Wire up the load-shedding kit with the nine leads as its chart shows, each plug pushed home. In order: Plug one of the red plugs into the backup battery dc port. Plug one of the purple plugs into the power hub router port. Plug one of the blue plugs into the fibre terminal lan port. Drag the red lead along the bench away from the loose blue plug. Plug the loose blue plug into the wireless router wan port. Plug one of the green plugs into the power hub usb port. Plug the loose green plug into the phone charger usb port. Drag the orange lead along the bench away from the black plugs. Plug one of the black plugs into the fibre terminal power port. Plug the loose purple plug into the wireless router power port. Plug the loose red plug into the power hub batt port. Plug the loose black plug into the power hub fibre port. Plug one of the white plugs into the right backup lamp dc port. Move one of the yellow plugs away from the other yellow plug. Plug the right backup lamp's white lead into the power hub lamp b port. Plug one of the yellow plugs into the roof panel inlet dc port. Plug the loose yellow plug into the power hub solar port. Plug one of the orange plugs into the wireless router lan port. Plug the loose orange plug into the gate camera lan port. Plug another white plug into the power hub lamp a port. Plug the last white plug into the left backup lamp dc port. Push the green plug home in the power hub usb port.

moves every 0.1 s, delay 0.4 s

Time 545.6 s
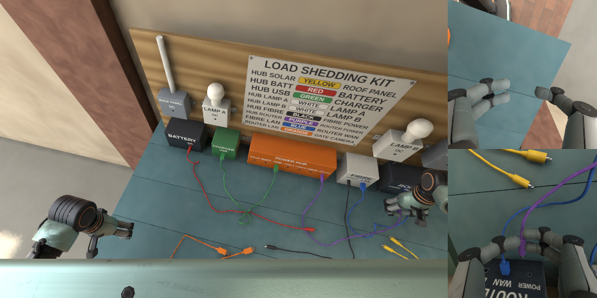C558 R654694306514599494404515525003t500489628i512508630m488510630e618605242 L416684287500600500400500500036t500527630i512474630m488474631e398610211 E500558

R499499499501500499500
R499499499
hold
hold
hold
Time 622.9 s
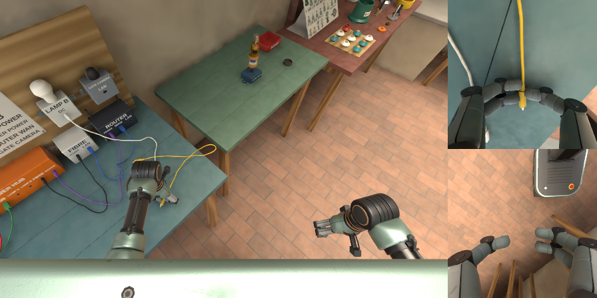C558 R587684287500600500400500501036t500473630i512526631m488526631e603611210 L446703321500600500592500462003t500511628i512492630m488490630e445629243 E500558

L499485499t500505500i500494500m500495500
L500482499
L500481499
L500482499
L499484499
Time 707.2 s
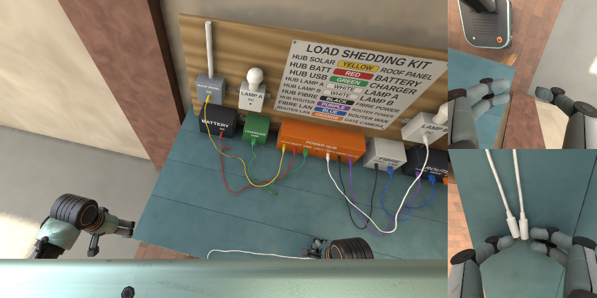C558 R576704267500600500519500598022t500480629i512519630m488519631e580613195 L417685288500600500400500501036t500527629i512474630m488474630e400612212 E500558

R498503499
hold
hold
R500501499i500501501m500501501
R499499499500499501500
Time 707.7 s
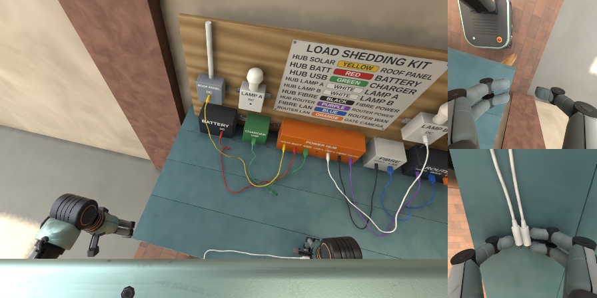C558 R572704268500600500518500598021t500480629i512519630m488519630e575615195 L417685288500600500400500501036t500527629i512474630m488474630e400612212 E500558

R496499501500496501500i500501501
R494499502500492500500t500499501i500500501
R492500503500490500500
R492500503500491500500
R495502501500495500500i500500499
R499503500t500501500
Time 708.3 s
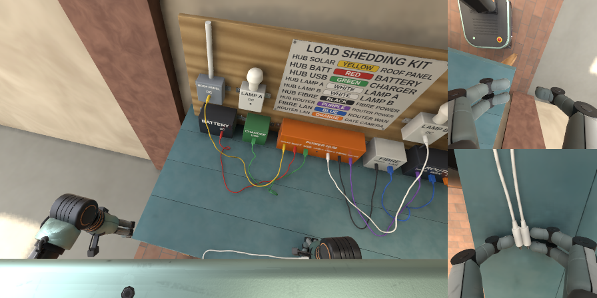C558 R570704268500600500513500599023t500480630i512519631m488519631e573615195 L417685288500600500400500501036t500527629i512474630m488474630e400612212 E500558

hold
R500503500m500499500
hold
hold
Ri500500501
R504502501m500499501
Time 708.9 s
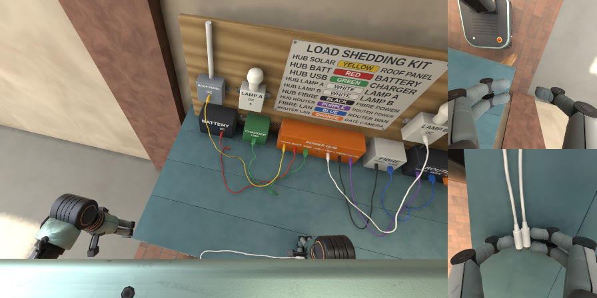C558 R568704269500600500504500600022t500480629i512519630m488520630e570616196 L417685288500600500400500501036t500527629i512474630m488474630e400612212 E500558

R512500503500500500500
R520499505
R524499506
R525500506
R525500506
R524500506
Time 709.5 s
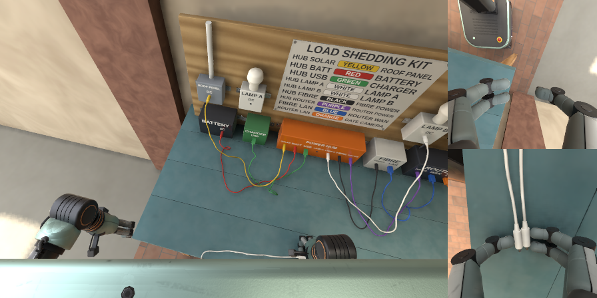C558 R571704270500600500504500600022t500480630i512519631m488519631e576616197 L417685288500600500400500501036t500527629i512474630m488474630e400612212 E500558

R524500506
R524500506
R524500506m500501500
R523500506
R521501505t500499500
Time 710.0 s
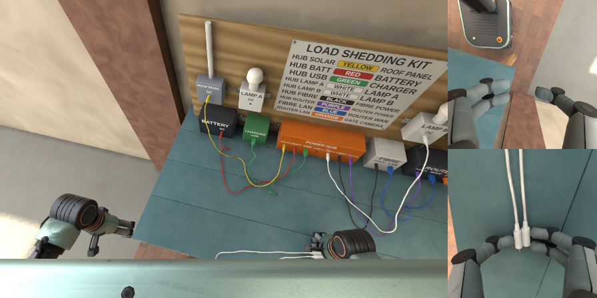C558 R583704273500600500504500600022t500480630i512519631m488519631e591613201 L417685288500600500400500501036t500527629i512474630m488474630e400612212 E500558

R516502504
R508502502t500499500
hold
Ri500501500
hold
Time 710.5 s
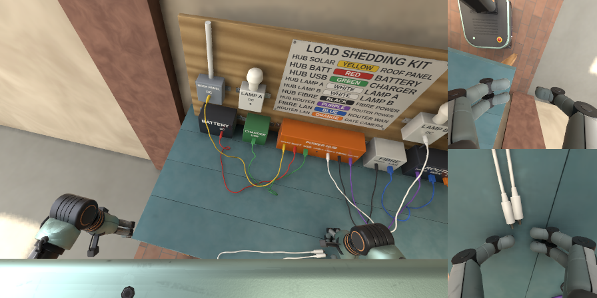C558 R594704276500600500504500600021t500480630i512519631m488519631e601610206 L417685288500600500400500501036t500527629i512474630m488474630e400612212 E500558

hold
R500493499
R496486499
R484487500
R470493500
R461496500
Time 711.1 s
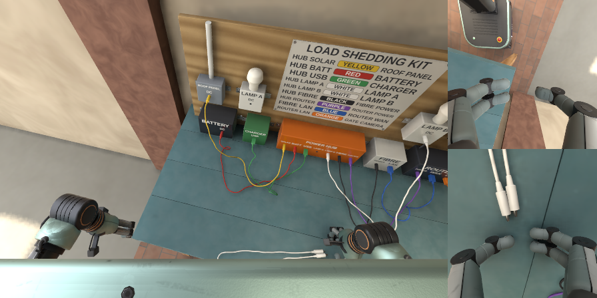C558 R596703276500600500504500600022t500480629i512519630m488519631e602609206 L417685288500600500400500501036t500527629i512474630m488474630e400612212 E500558

R459498500
R460499500
R461499501
R467500501
R474500500
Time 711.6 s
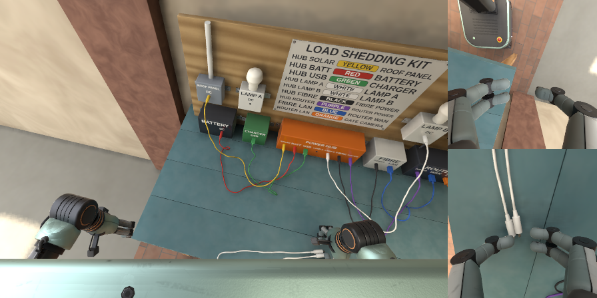C558 R581700276500600500504500600023t500480630i512519630m488519631e588615202 L417685288500600500400500501036t500527629i512474630m488474630e400612212 E500558

R486499500
hold
R500500500
hold
hold
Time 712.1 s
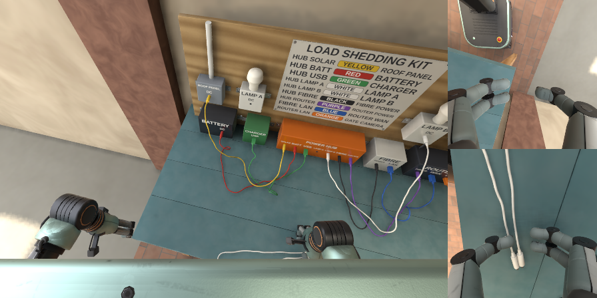C558 R566699277500600500504500600023t500480630i512519630m488519631e568619200 L417685288500600500400500501036t500527629i512474630m488474630e400612212 E500558

hold
hold
hold
R501500500
R502501500
hold
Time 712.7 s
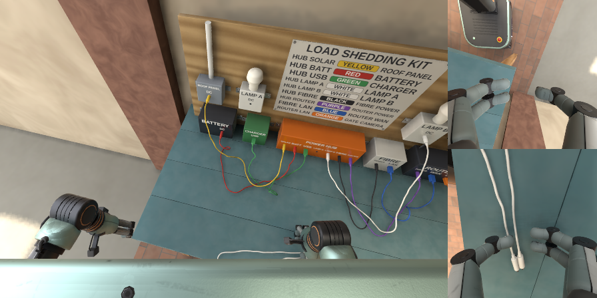C558 R565699277500600500504500600023t500480630i512519630m488519631e567619200 L417685288500600500400500501036t500527629i512474630m488474630e400612212 E500558

hold
hold
R500505501
R500511501
R500513501
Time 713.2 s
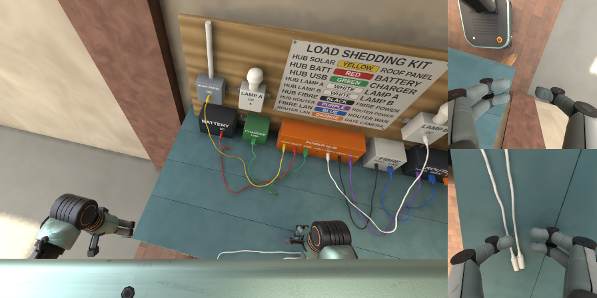C558 R566700277500600500504500600023t500480630i512519630m488519631e567619201 L417685288500600500400500501036t500527629i512474630m488474630e400612212 E500558

R501510502
R505505506
R508502511t500501500
R511502514
R512502515t500502501
R514502513
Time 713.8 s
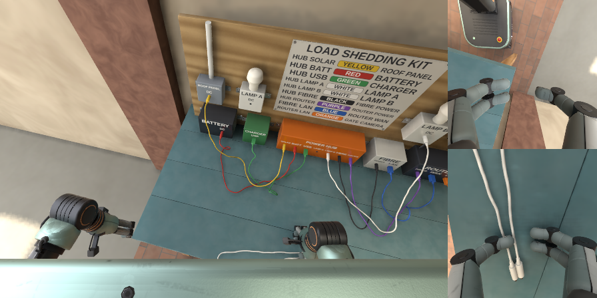C558 R566704278500600500504500600023t500479629i512519630m488519630e568621203 L417685288500600500400500501036t500527629i512474630m488474630e400612212 E500558

R515502509
R517502504
R518502500
R519502498
R518502496
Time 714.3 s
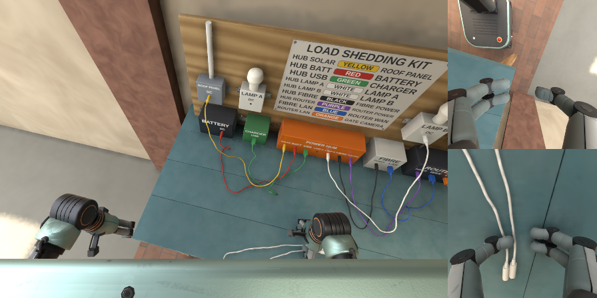C558 R571704284500600500504500600022t500480629i512519630m488519630e574622209 L417685288500600500400500501036t500527629i512474630m488474630e400612212 E500558

R512502497t500499502m500501501
Rt500498502
hold
R502502498t500497502
hold
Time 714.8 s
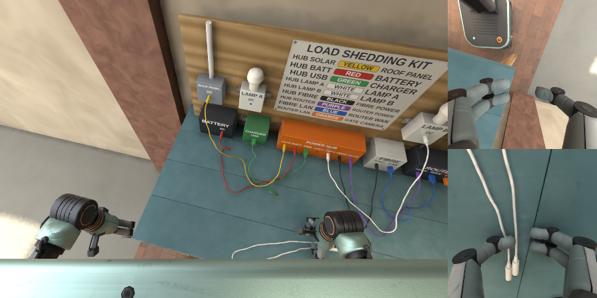C558 R579704284500600500504500600020t500482629i512519630m488519630e583620209 L417685288500600500400500501036t500527629i512474630m488474630e400612212 E500558

hold
Rt500503501i500495501m500495501
Rt500504500m500495500
Ri500495500m500495500
Rt500503500i500495500m500495500
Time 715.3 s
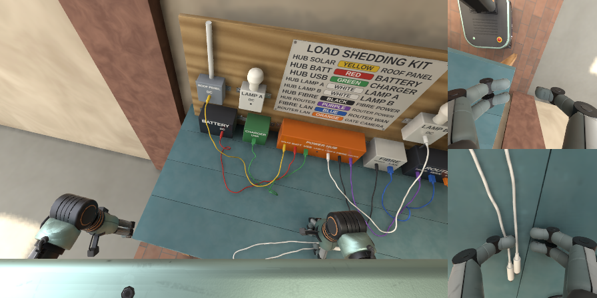C558 R579704284500600500504500600021t500481629i512519630m488519631e583620209 L417685288500600500400500501036t500527629i512474630m488474630e400612212 E500558

Rt500503500i500495500m500495500
Ri500495500m500495500
Rt500504500i500495500m500495500
Ri500495500m500495500
Rt500499500i500495500m500495500
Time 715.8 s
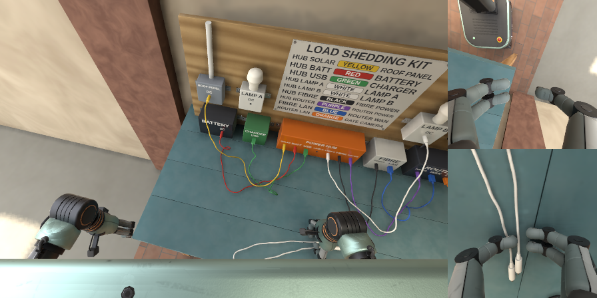C558 R579704284500600500504500600010t500485629i512512631m488512631e583620209 L417685288500600500400500501036t500527629i512474630m488474630e400612212 E500558

Ri500495500m500495500
Ri500495500m500495500
Rt500499501i500495500m500496500
Rt500507498i500496498m500496498
Rt500515492i500491493m500491493
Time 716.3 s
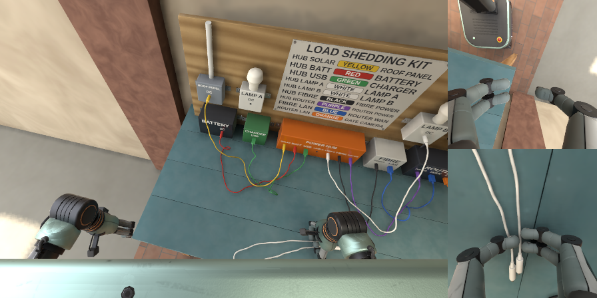C558 R580704284500600500504500600001t500486629i512505630m488504630e583620209 L417685288500600500400500501036t500527629i512474630m488474630e400612212 E500558

Rt500521486i500486489m500486489
Rt500519487m500486490
R501499501m500486490
R501493504t500518487
R502489510500498500500t500518487i500486490m500485490
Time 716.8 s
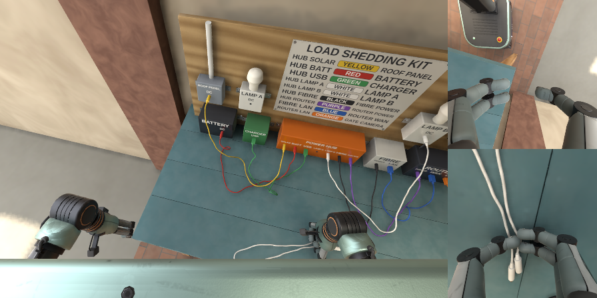C558 R580704284500600500504500600000t500489628i512501629m488501629e583620209 L417685288500600500400500501036t500527629i512474630m488474630e400612212 E500558

R503491518500495500500t500518487
R505496526500492500500i500485490
R505499529500491500500t500518486m500484489
R504502526500492500500t500519486
R503508517500495500500
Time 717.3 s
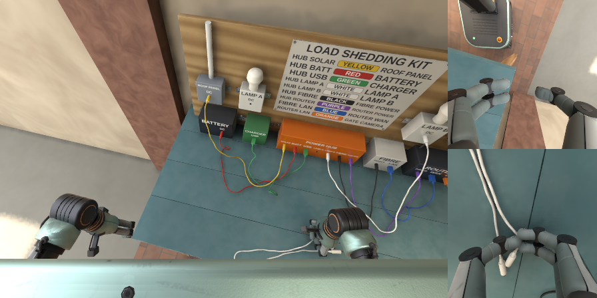C558 R580701288500600500501500600000t500491628i512501629m488501630e584621211 L417685288500600500400500501036t500527629i512474630m488474630e400612212 E500558

R502510509500497500500i500485489
R500506502i500484489
hold
hold
R500501499m500483488
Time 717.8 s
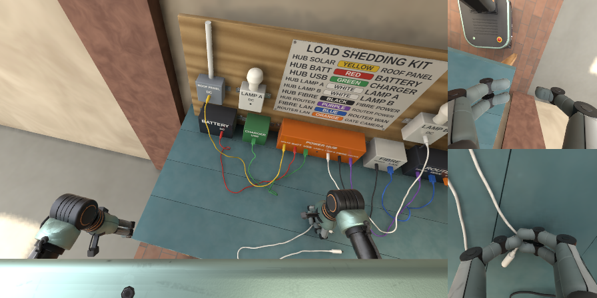C558 R582704298500600500489500599000t500491629i512501630m488501630e583624222 L417685288500600500400500501036t500527629i512474630m488474630e400612212 E500558

Rt500519485
hold
hold
Rt500518487i500486490m500485490
Rt500507493i500499495m500498495
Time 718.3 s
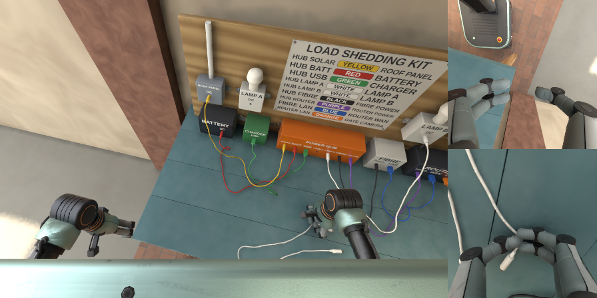C558 R582704299500600500489500599000t500491629i512500630m488501630e583625222 L417685288500600500400500501036t500527629i512474630m488474630e400612212 E500558

Rt500492500i500517500m500516500
Rt500482501i500520500m500522500
Rt500479504i500523502m500523502
Rt500484503i500520501m500520501
Rt500489502i500509501m500515500
Rt500490503i500501500m500507500
Rt500501502i500490497m500491498
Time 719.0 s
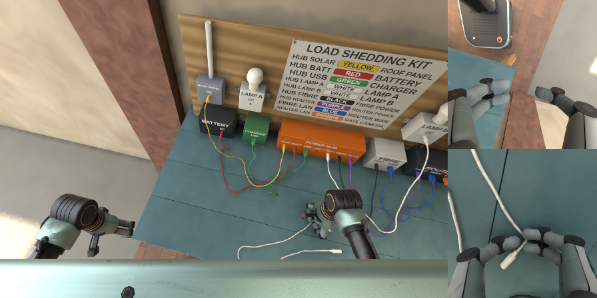C558 R582704299500600500489500599018t500481629i512516630m488516630e583625222 L417685288500600500400500501036t500527629i512474630m488474630e400612212 E500558

Rt500513498i500485494m500481494
Rt500519493i500484493m500479493
Rt500499500i500506503m500504503
hold
hold
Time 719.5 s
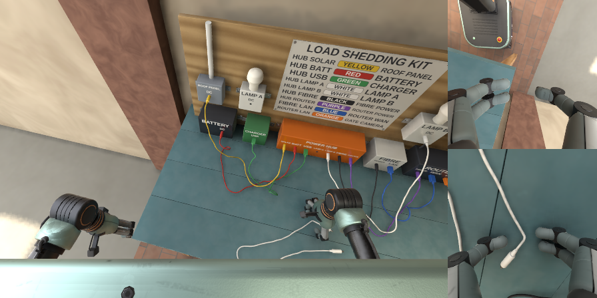C558 R582704299500600500489500599036t500471630i512522629m488526629e583625222 L417685288500600500400500501036t500527629i512474630m488474630e400612212 E500558

Ri500506502
Rt500496502m500504501
R501498499i500503501
R501491499t500498501i500503501
R503485498500503500500i500501500m500501500
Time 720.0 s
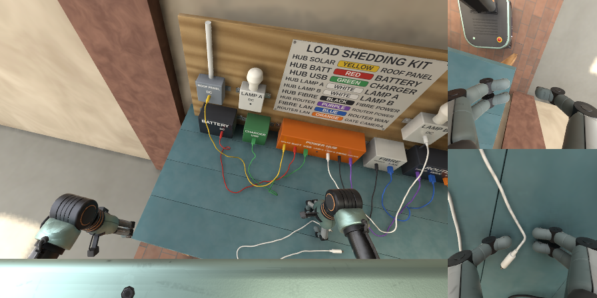C558 R582704299500600500489500599033t500474629i512524630m488524630e583625222 L417685288500600500400500501036t500527629i512474630m488474630e400612212 E500558

R507482496500510500500t500501499m500499500
R513483494500519500500i500499500
R519485491500526500500
R520487491500528500500t500501500
R517490493500524500500
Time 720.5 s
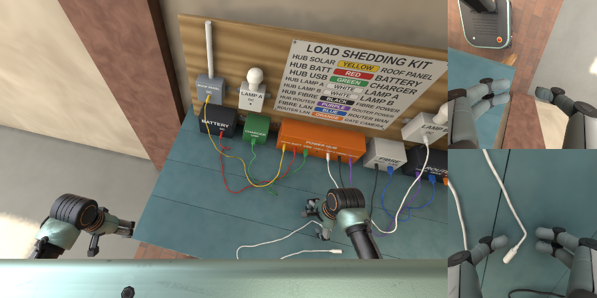C558 R583700298500600500492500600039t500471630i512527631m488527631e586623221 L417685288500600500400500501036t500527629i512474630m488474630e400612212 E500558

R511494495500516501500
R506497497500508500500
R502498499500503500500
hold
hold
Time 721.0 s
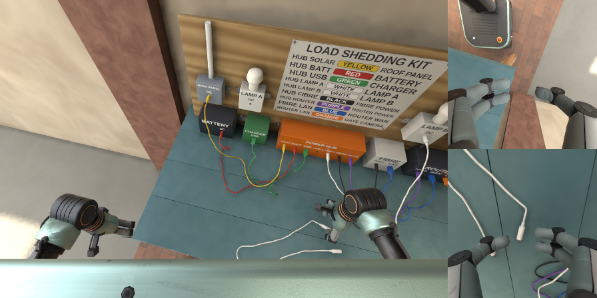C558 R591694295500600500534500594036t500473629i512526631m488526631e598617218 L416685288500600500400500501036t500527629i512474630m488474630e399612212 E500558

hold
R497508499500506500500t500502500i500497500m500497500
R494516499500512500500t500504500i500495500m500495500
R493520499500513500500t500504500i500495500m500495500
R494518499500510500500t500504500i500495500m500495500
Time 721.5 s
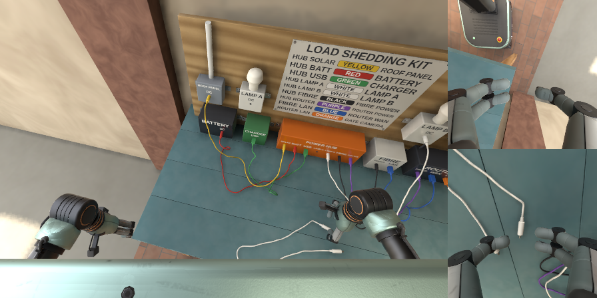C558 R592693295500600500538500592036t500473629i512526631m488526631e600616218 L417685288500600500400500501036t500527629i512474630m488474630e400612212 E500558

R495513497500506499500
R496509494500505499500t500503500
R495504491500505500500t500500499i500498499m500498499
R495502490500505500500t500503498i500496498m500496498
R497504494t500500499i500499499m500499499
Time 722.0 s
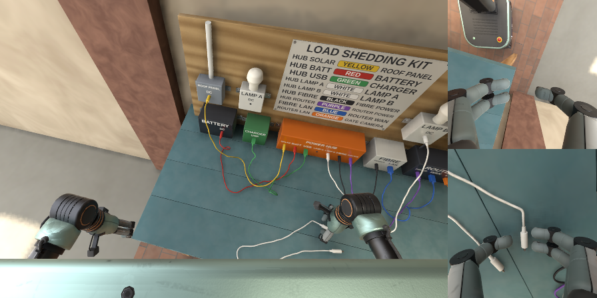C558 R589702294500600500554500584025t500478630i512520631m488520631e592620218 L417685288500600500400500501036t500527629i512474630m488474630e400612212 E500558

R499506498500499500500t500501501i500501501m500501501
R500505501i500502501
hold
Ri500502501m500502501
Ri500503501
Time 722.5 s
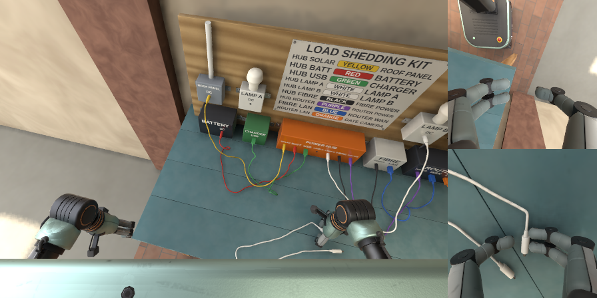C558 R587704291500600500559500581020t500480628i512517629m488517629e589621216 L417685288500600500400500501036t500527629i512474630m488474630e400612212 E500558

Rt500504501i500498501m500497501
Ri500496501m500496501
Rt500504501
Rt500503501i500496501m500496501
Rt500503501i500496501m500496501
Rt500503501i500496501m500496501
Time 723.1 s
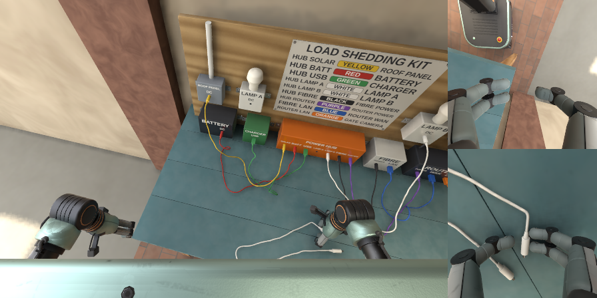C558 R587704292500600500558500581018t500482629i512517630m488517630e589621217 L417685288500600500400500501036t500527629i512474630m488474630e400612212 E500558

Rt500503501i500496501m500496501
Rt500499500i500500501m500500501
Rt500506496i500494497m500494497
Rt500514491i500488493m500488493
R500502498t500519487i500484490m500484490
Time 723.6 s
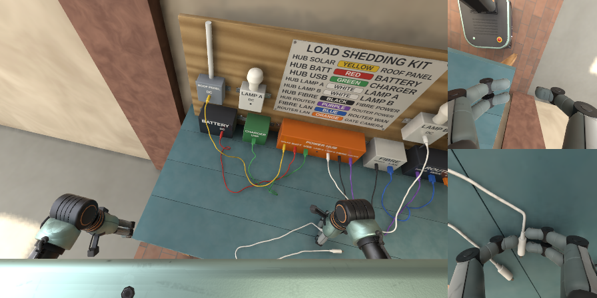C558 R588704292500600500558500581008t500486629i512511630m488511630e589621217 L417685288500600500400500501036t500527629i512474630m488474630e400612212 E500558

R500494497
R500486498i500485492
R500479504500497500500
R500476511500493501500t500517488m500484491
R500476522500485501500
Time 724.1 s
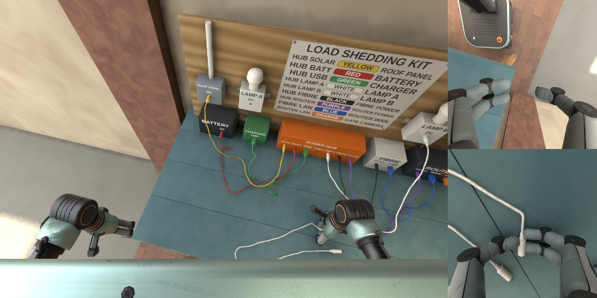C558 R587704291500600500558500581003t500489628i512509629m488510629e589621216 L417685288500600500400500501036t500527629i512474630m488474630e400612212 E500558

R500478531500478501500
R499483533500472500500
R499488529500467500500
R499492523500465501500
R500494520500465501500
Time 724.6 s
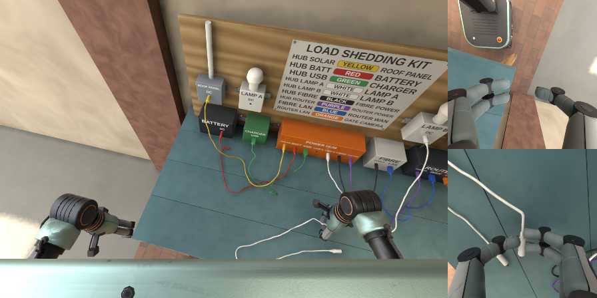C558 R587694298499600500545500589003t500489628i512509630m488510630e593621222 L417685288500600500400500501036t500527629i512474630m488474630e400612212 E500558

R500497518500464500500
R500498516500465500500
R499498516500465500500
R500498516500465500500
R500498517500464500500
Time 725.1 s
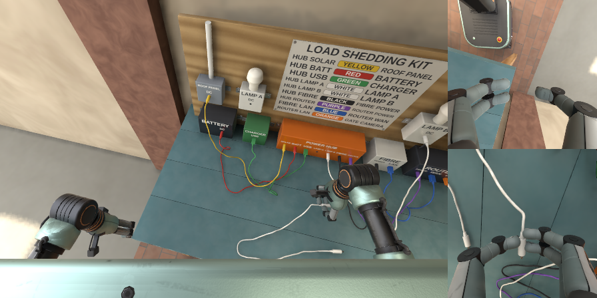C558 R587689312499600499486501599003t500489628i512509630m488510630e590624234 L417685288500600500400500501036t500527629i512474630m488474630e400612212 E500558

R499498516500464500500
R499498516500464500500
R500498516500465500500
R500498513500472500500
R500498509500478500500
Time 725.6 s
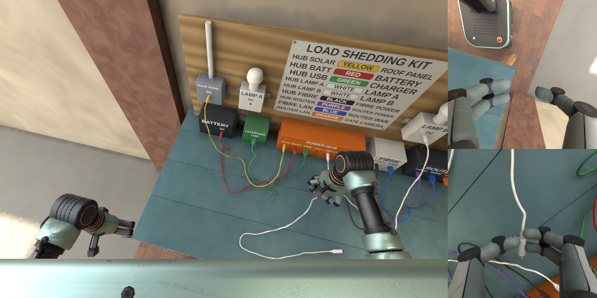C558 R587688320499600498430501571003t500489628i512509630m488510630e586625243 L417685288500600500400500501036t500527629i512474630m488474630e400612212 E500558

R500499504500488500500
hold
hold
hold
hold
